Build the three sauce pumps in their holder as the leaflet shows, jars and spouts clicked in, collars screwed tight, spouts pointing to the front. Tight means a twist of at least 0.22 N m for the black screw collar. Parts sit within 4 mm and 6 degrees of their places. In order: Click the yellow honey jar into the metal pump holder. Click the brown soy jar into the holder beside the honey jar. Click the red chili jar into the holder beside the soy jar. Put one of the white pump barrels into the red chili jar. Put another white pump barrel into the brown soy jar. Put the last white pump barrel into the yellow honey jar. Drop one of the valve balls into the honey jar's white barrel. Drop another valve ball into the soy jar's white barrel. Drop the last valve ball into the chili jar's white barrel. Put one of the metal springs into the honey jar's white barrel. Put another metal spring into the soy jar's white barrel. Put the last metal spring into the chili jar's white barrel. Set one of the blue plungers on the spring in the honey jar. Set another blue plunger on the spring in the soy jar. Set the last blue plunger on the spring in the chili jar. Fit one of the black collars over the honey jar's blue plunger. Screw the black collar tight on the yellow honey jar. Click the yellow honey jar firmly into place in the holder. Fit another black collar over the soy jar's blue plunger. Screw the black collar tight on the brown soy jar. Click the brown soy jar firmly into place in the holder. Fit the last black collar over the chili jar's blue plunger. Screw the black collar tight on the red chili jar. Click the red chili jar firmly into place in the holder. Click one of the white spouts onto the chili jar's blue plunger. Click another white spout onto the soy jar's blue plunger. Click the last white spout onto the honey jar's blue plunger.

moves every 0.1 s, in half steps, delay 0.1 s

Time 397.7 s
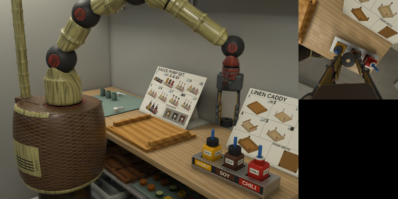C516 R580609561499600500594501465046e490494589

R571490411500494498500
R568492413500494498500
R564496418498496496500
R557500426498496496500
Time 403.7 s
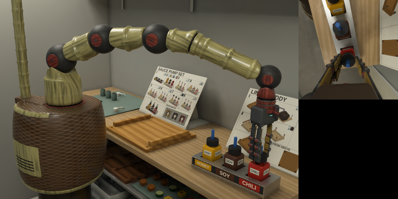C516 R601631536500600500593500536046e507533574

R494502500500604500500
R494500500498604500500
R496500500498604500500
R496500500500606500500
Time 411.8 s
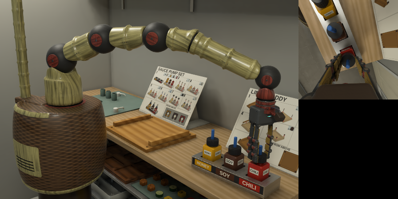C516 R600631536500600500598500518047e506532574

R496496500500602500500
R496496500500602500500
R496496500500602500500
R496496500500602500500
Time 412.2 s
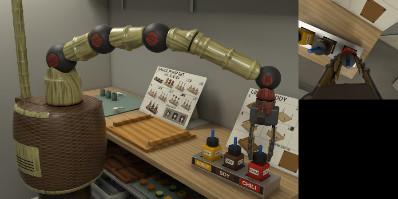C516 R600631536500600500584500446047e507532574

R494496500498602500500
R494496500498602500500
R496498500500602500500
R496498500500604500500
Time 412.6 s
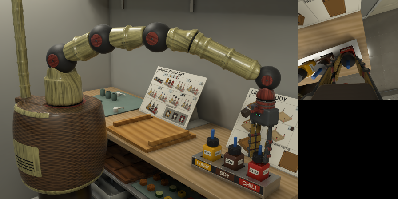C516 R600631536500600500525500403047e507532574

R496498500498604500500
R494496500498602500500
R494496500500602500500
R494496500500602500500
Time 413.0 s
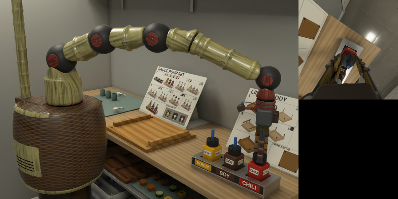C516 R600632536500600500451500413047e507532574

R496496500498602500500
R496496502498602500500
R494496502498602500500
R494496500500602500500
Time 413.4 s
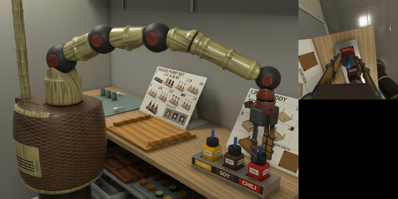C516 R600632536500600500405500469047e507532574

R496496500500602500500
R496496500500602500500
R496496500498602500500
R496496500498602500500
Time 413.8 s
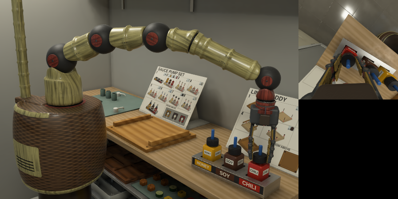C516 R600632536500600500409500542047e507532574

R496496500500596500500
R496496500500562500500
hold
hold
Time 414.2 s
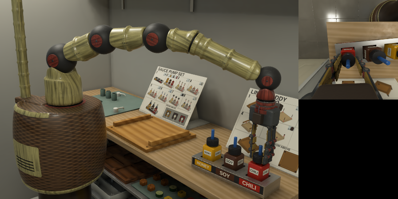C516 R600632536499600500438499578047e507532574

hold
R496496500500500498508
hold
hold
hold
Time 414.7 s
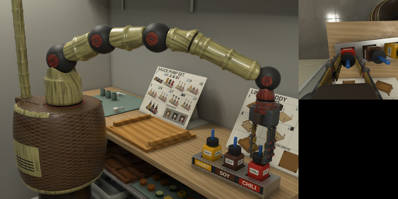C516 R600632536500600500438500578048e507532574

hold
hold
R496496502500478500500
R496496502500438500500
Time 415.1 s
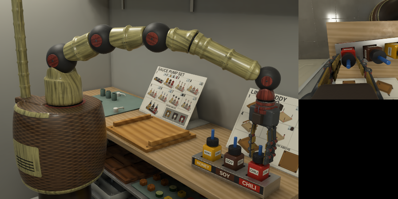C516 R600632536500600500437500577055e507532574

R496496502500408500500
R494496500500398500500
R494496500500398500500
R494496500500398500500
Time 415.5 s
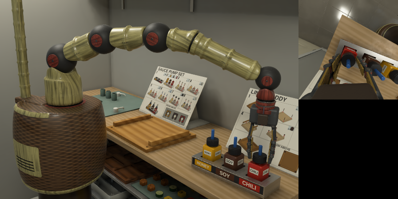C516 R600632536500600500403500523055e507532574

R496496500500398500500
R496496500500398500500
R496496500502398500500
R496496500502398500500
